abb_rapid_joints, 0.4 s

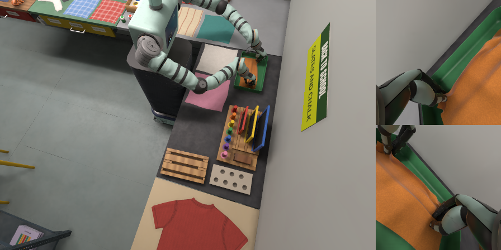R joints 63 18 -61 67 47 -78 87, 596 -13 17, 0 0 -100, 100 1 0, 7, tips 13 31 103, 18 49 104, 3 51 104. L joints 57 36 -53 72 53 -69 69, 632 176 27, -1 -1 -100, -100 -1 1, 0, tips 14 -33 105, 18 -41 105, 3 -38 103. Torso joints 263. Base. Camera 467 -766 1049, -16 32 -93, 96 29 -6
T_ROB_R: MoveAbsJ [63.1,17.6,-61.2,67.3,46.6,-78.1,87.1], vmax, fine, tool0;
T_ROB_R: g_MoveTo 6.7;
T_ROB_R: Set_thumb [13.0,30.7,103.3];
T_ROB_R: Set_index [17.7,48.6,104.4];
T_ROB_R: Set_middle [3.4,51.2,104.5];
T_ROB_L: MoveAbsJ [57.0,36.2,-53.1,72.0,53.4,-68.6,68.6], vmax, fine, tool0;
T_ROB_L: g_MoveTo 0.0;
T_ROB_L: Set_thumb [13.5,-32.9,105.0];
T_ROB_L: Set_index [18.0,-41.4,105.3];
T_ROB_L: Set_middle [3.3,-38.4,103.2];
Set_torso [263.1];
Set_base [0.0,0.0,0.0];

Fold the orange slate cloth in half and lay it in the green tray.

T_ROB_R: MoveAbsJ [62.0,17.4,-60.9,69.7,45.9,-81.9,91.3], vmax, fine, tool0;
T_ROB_R: g_MoveTo 8.9;
T_ROB_R: Set_thumb [13.0,28.9,103.9];
T_ROB_R: Set_index [17.7,48.9,104.6];
T_ROB_R: Set_middle [3.4,50.2,104.7];
T_ROB_L: MoveAbsJ [57.0,36.2,-53.1,71.9,53.4,-68.5,68.6], vmax, fine, tool0;
T_ROB_L: Set_thumb [19.0,-71.8,80.5];
T_ROB_L: Set_index [13.8,-14.3,88.2];
T_ROB_L: Set_middle [4.0,-29.0,97.4];
